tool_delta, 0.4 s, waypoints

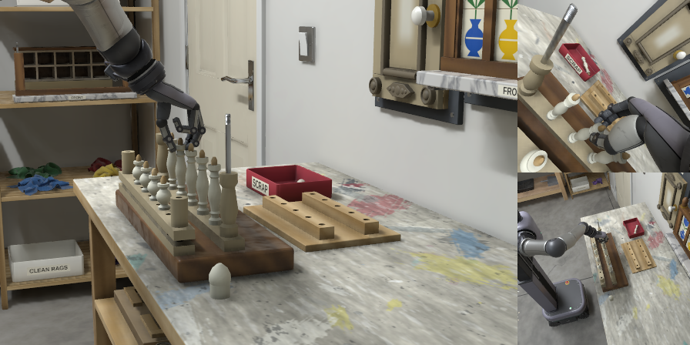R -134 223 1342, 2 100 -1, 94 -2 34, 12, tips 12 27 104, 20 52 105, 6 52 105, -8 31 55. Base. Camera 364, 0 20 98, 100 0 0

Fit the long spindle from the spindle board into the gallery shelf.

R500500501500500500508t500496500i500505500m500505500r500500499 B501500500
